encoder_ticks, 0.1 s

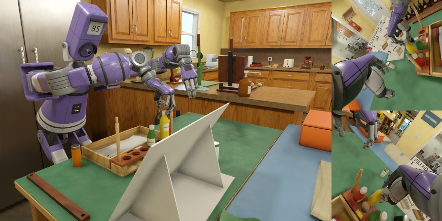R joints 128 14 -78 74 67 -75 42, 646 42 192, 0 1 -100, 94 34 1, 12, tips 15 30 124, 24 58 126, 6 58 125, -10 43 56. L joints 137 47 -85 78 94 -68 -17, 650 226 234, 15 15 -98, -71 70 0, 54, tips 15 -12 124, 24 -81 126, 7 -82 125, -10 -41 66. Torso joints 324. Base. Camera 1182 -631 424, -60 76 -26, 78 62 1
3506,2205,1157,2894,2808,1193,2523,12,15,30,124,24,58,126,6,58,125,-10,43,56,3606,2586,1083,2937,3118,1272,1860,54,15,-12,124,24,-81,126,7,-82,125,-10,-41,66,324,0,0,2048

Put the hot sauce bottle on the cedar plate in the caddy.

3503,2224,1159,2951,2801,1176,2558,1,17,50,117,21,45,121,6,50,121,-10,43,56,3606,2586,1083,2938,3118,1272,1861,54,15,-12,125,24,-81,126,7,-81,125,-10,-41,66,324,0,0,2048
